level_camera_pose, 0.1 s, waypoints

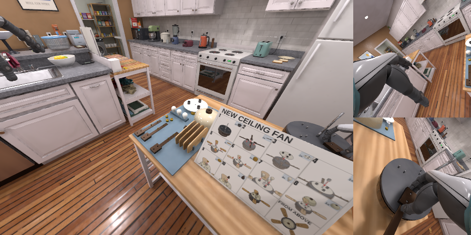R 678 411 317, 1 100 -7, -4 7 100, 48, tips 15 13 125, 21 76 126, 4 76 126. L -393 77 331, -1 94 34, 5 34 -94, 96, tips 15 12 123, 21 -106 124, 4 -106 125. Base. Head 0 39. Camera 544, 0 63 78, 100 0 0
R669603329501600493496507600048t500500500i500500500m500500500 L402519333499594534505534406096t500500500i500500500m500500500 B500500500 E500500

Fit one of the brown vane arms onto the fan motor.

R669599329502600494495506600051t500499500i500503500m500503500 E496505
